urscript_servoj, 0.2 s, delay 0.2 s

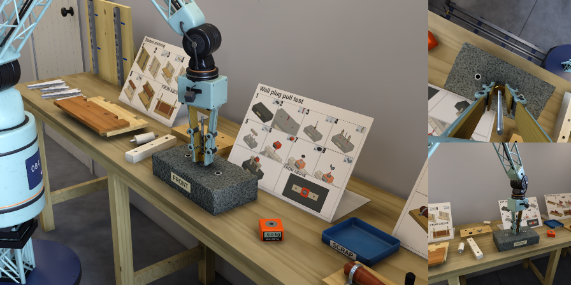R joints 18 36 103 0 40 102, 752 -237 105, 0 0 -100, -86 51 0, 28. Torso joints 45. Base. Camera 877 -1684 766, -6 92 -39, 100 7 1
servoj([0.3181, 0.6303, 1.8038, 0.0030, 0.7062, 1.7808])
rq_move(214)
set_torso([0.045])
set_base([0.000, 0.000, 0.0000])

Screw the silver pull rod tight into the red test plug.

servoj([0.3180, 0.6298, 1.8054, 0.0036, 0.7028, 2.4281])
rq_move(254)
set_base([0.000, 0.000, 0.0002])
